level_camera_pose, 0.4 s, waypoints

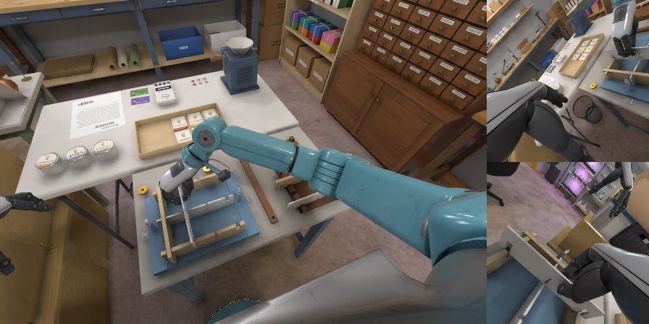R -171 519 280, -4 100 -3, -92 -5 -38, 0, tips 15 40 124, 23 54 125, 7 54 125. L -418 403 138, -1 100 0, 3 0 -100, 96, tips 15 12 123, 21 -106 124, 4 -106 125. Base. Camera 621, 0 79 62, 100 0 0
R457630320496600497408495462000t500500500i500500500m500500500 L396601284499600500503500400096t500500500i500500500m500500500 B500500500

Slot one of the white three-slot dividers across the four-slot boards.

R457636320496600497408495462000t501515494i498492497m499493497
